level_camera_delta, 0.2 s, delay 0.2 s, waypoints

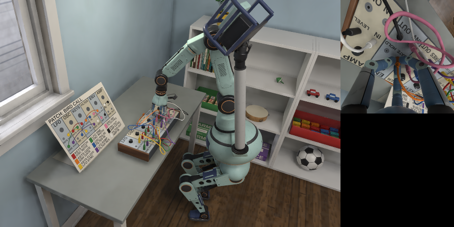R 2 967 1337, -1 100 0, -24 0 -97, 10, tips 0 -12 146, 11 7 147, -12 7 146. Base. Camera 1787, 4 58 81, 100 -7 0

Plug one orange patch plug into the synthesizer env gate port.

R500478500500500501505t500497500i502501500m498501500 B500500500
